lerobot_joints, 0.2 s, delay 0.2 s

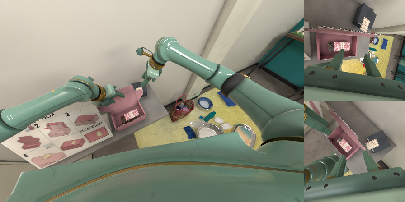R joints 58 26 -59 97 98 -94 10, 465 -20 1131, 12 47 -88, 98 -22 2, 47. L joints 53 47 -70 121 74 -79 -75, 410 130 1078, 34 -37 -86, 12 -89 43, 54. Torso joints 505. Base. Head -10 58. Camera 81 7 1530, 53 -10 -84, -17 -98 1
{"right_j1.pos": 58.2, "right_j2.pos": 26.4, "right_j3.pos": -58.8, "right_j4.pos": 97.4, "right_j5.pos": 98.5, "right_j6.pos": -94.0, "right_j7.pos": 9.6, "right_grip.pos": 43, "left_j1.pos": 52.6, "left_j2.pos": 46.8, "left_j3.pos": -70.2, "left_j4.pos": 121.2, "left_j5.pos": 74.0, "left_j6.pos": -79.5, "left_j7.pos": -75.1, "left_grip.pos": 49, "t1.pos": 505.0, "forward.pos": 0.0, "left.pos": 0.0, "turn_left.pos": 0.0, "pan.pos": -10.0, "tilt.pos": 57.9}

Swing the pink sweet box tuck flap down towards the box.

{"right_j1.pos": 62.7, "right_j2.pos": 14.8, "right_j3.pos": -59.9, "right_j4.pos": 78.5, "right_j5.pos": 106.5, "right_j6.pos": -99.5, "right_j7.pos": -11.4, "right_grip.pos": 33, "left_j1.pos": 59.3, "left_j2.pos": 54.0, "left_j3.pos": -69.4, "left_j4.pos": 119.3, "left_j5.pos": 89.8, "left_j6.pos": -77.8, "left_j7.pos": -120.1, "left_grip.pos": 42, "t1.pos": 505.0, "forward.pos": 0.0, "left.pos": -0.1, "turn_left.pos": 0.0, "pan.pos": -9.9, "tilt.pos": 57.9}
